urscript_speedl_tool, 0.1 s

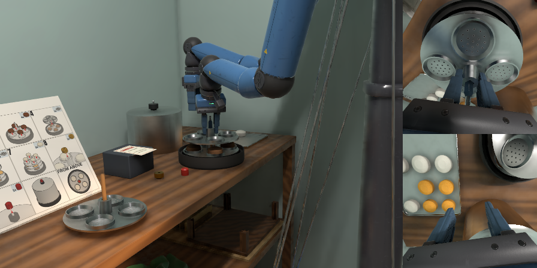R -31 237 1545, 0 100 0, -36 0 -93, 57. L 20 288 1349, -4 96 27, -99 0 -12, 29. Base. Camera 398, -1 22 98, 100 4 0

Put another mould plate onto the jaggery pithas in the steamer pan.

speedl(in_tool([0.000, 0.000, 0.000, 0.00, 0.00, 0.00]), a=5) # right
rq_move(100) # right
speedl(in_tool([0.005, 0.000, 0.017, 0.00, 0.00, 0.00]), a=5) # left
rq_move(113) # left
set_base([0.000, 0.000, 0.00])
